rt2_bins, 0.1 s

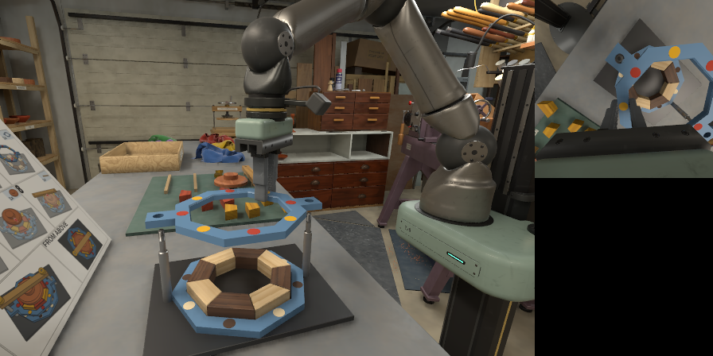R 538 82 146, 0 0 -100, 67 75 0, 19. Base. Camera 646 517 293, -24 -93 -27, -97 24 1

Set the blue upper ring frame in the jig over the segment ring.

0 128 128 125 128 128 128 234 128 128 128
